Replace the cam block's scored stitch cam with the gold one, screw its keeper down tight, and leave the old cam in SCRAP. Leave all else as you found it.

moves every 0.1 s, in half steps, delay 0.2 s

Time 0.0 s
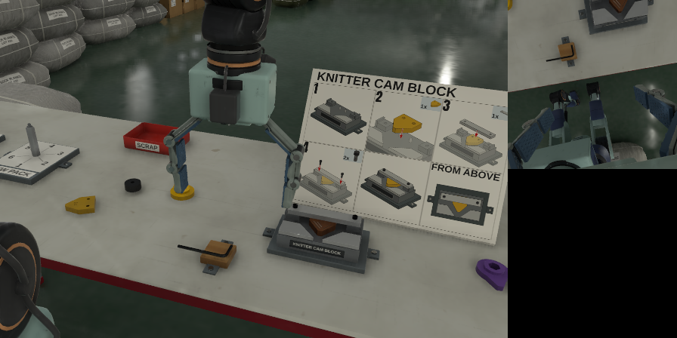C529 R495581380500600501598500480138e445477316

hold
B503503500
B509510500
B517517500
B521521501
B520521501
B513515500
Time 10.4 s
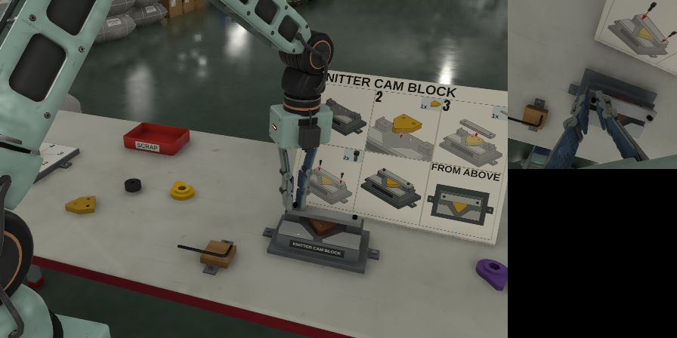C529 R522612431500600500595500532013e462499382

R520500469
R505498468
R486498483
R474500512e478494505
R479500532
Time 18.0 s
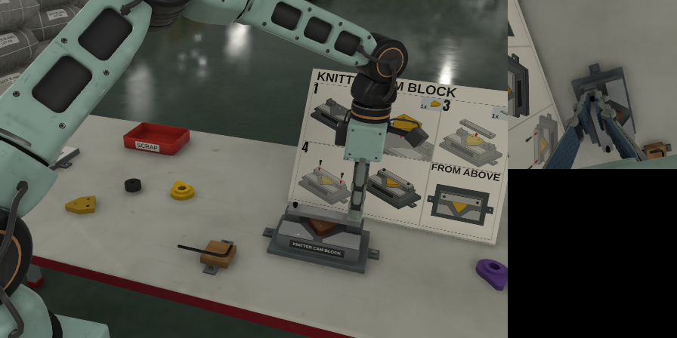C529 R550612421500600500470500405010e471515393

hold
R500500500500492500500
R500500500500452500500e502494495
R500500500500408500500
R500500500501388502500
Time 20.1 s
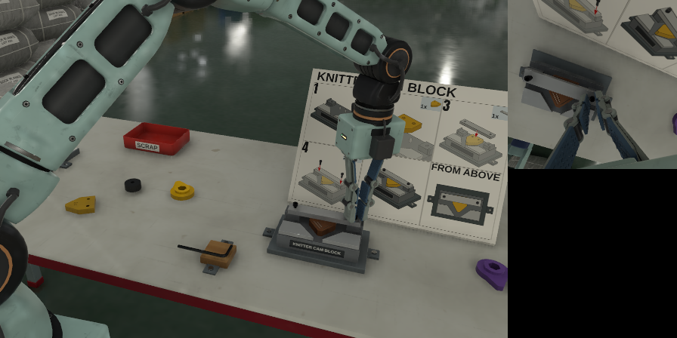C529 R551612420499600501595501532013e480509380

R485504485
R476504506
R479504529
R493504538
R509504529
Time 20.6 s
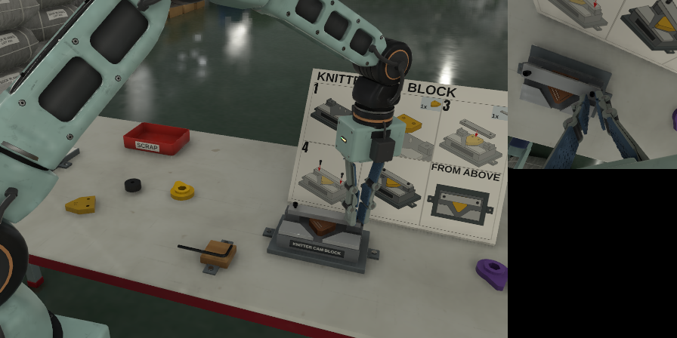C529 R550612419500600500595500531014e479508380

R521504493
R520502469
R505504463
R489504474
R478502505
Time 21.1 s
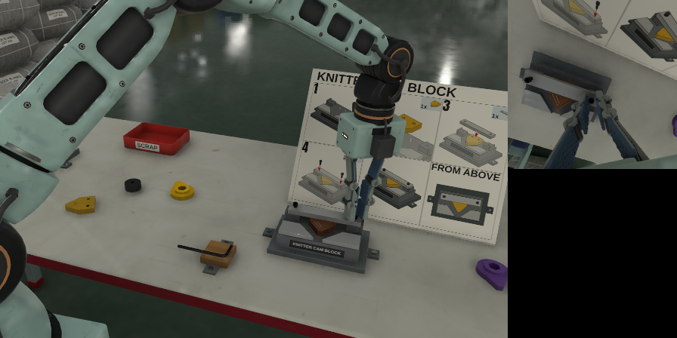C529 R551612419499600501595500532013e480509379

R479502529
R494504535
R512504526
R523502492
R520502469
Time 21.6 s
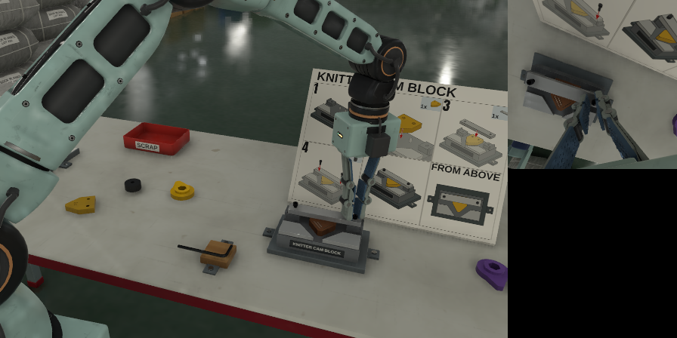C529 R550612423499600500595501531014e480510381

R505502463
R488502477
R477502508
R479502532
R494502535
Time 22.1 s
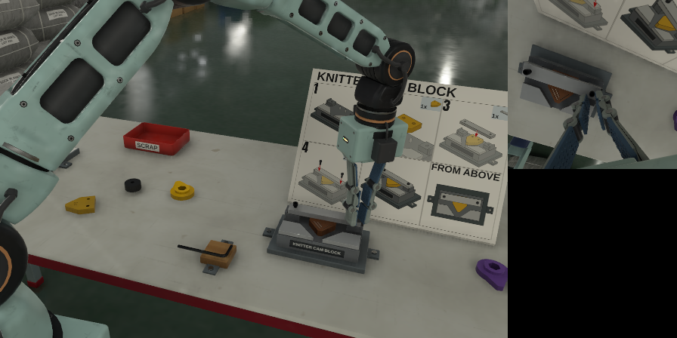C529 R550612419500600501595500531015e479507379

R513502520
R523502492
R520502469
R505502463e491482491
R488502477
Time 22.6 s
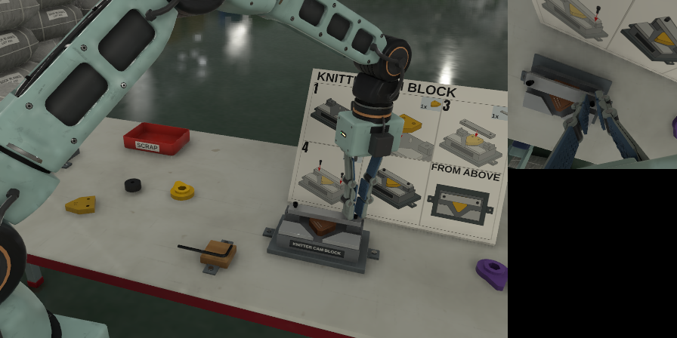C529 R551612421498600501595501532014e481510380

R477502508
R480502531
R494502535
R511502521
R523500492
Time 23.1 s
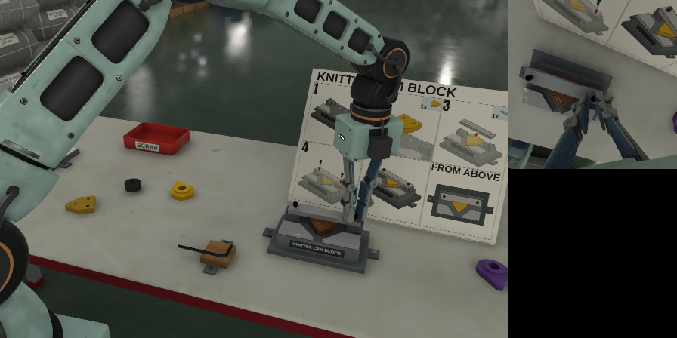C529 R550612422499600501595500531013e479509381

R520500469
R506502465
R486502478
R475500509
R480500531
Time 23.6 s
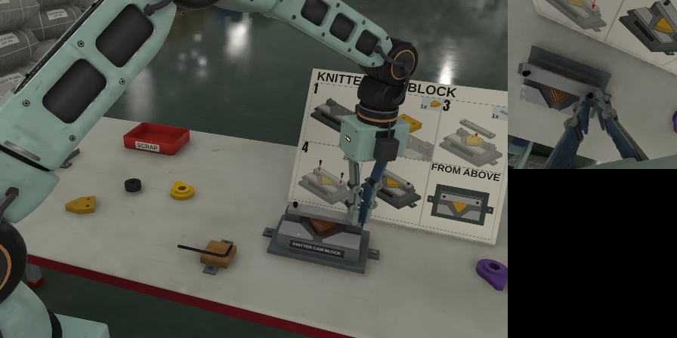C529 R551612418499600501595500531014e480507379

R494500535
R512500526
R521500493
R520500469
R506500465
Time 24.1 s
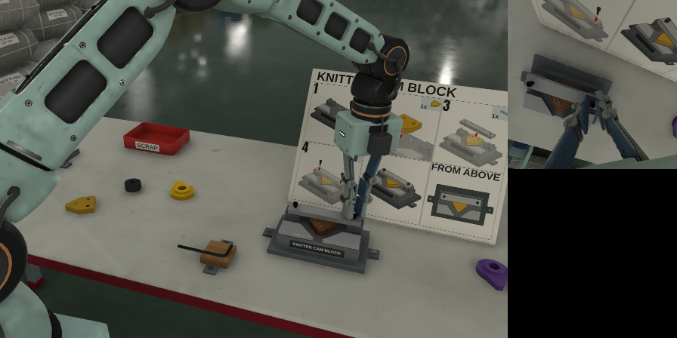C529 R550612423498600500595501532014e481510381

R488500477
R475500509
R479500532
R494500535
R512500523
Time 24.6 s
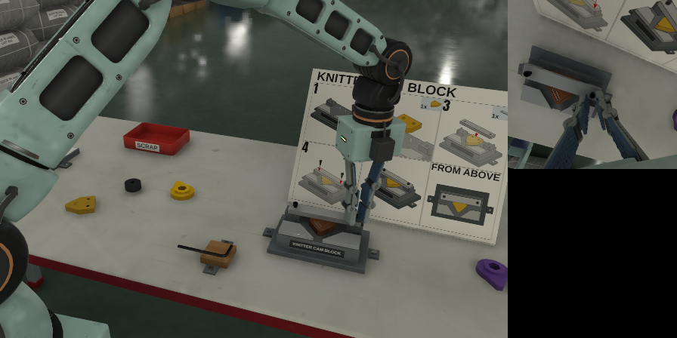C529 R550612420500600500595499531015e479508380

R522500490
R519500467
R506500465
R485500481
R476500511
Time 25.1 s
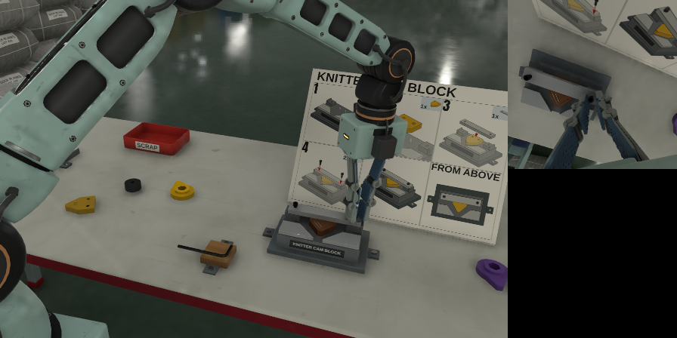C529 R551612419499600501595501531013e481508379

R479500532
R494500535
R513500520
R522500490
R520500469
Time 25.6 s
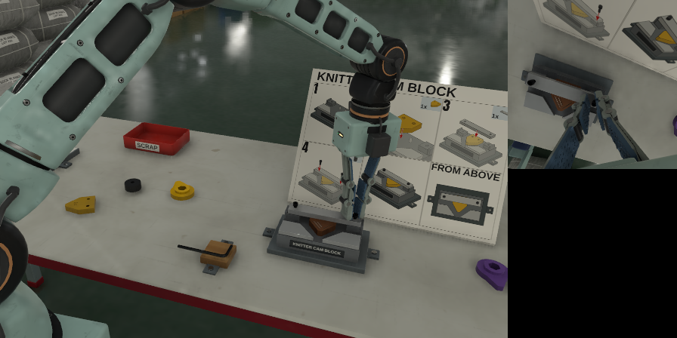C529 R550612423499600500595501531014e481510381

R504498466
R487498480
R486500503
R497500520498492501486
R500500516498458501500
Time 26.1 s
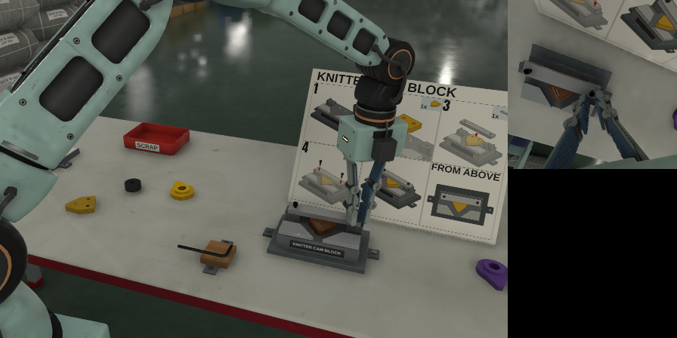C529 R550612419500600501595500531014e480507378

R498500505498420501500e510502493
R497500504501402502500
R497502504501400502500
R496502502499400503500
R496500500499400503500
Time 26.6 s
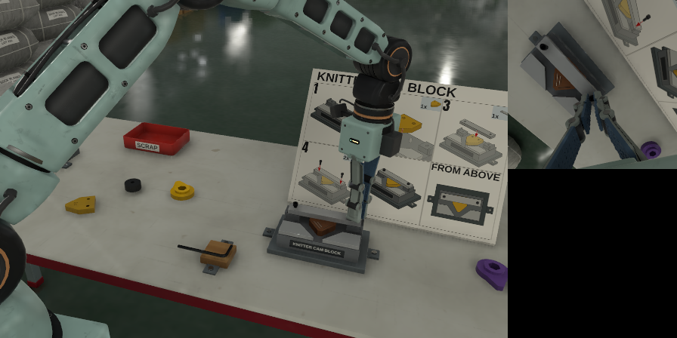C529 R551612421500600500553500585008e483508376

R496502500499400503500
R495502498499408503500
R495502498499442503500
hold
R496500497499496503500
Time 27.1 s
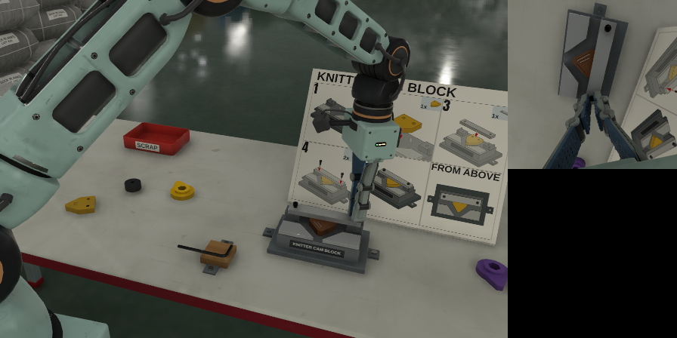C529 R551612421501600500475500597008e486508371

hold
hold
R497500499498478501500
R500498500499458503500e504504500
R500498500499468503500
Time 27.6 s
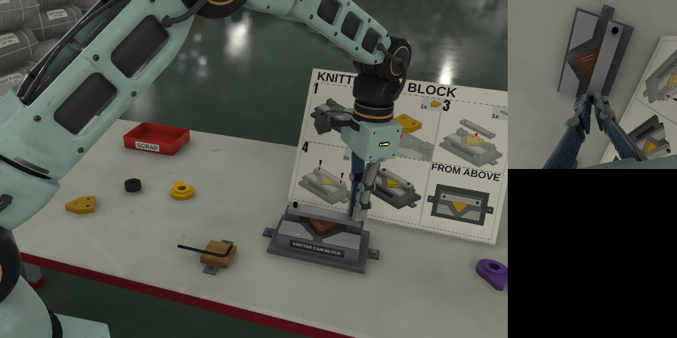C529 R551612421500600500467501594008e487508371

hold
hold
R500500500500500500511
hold
hold
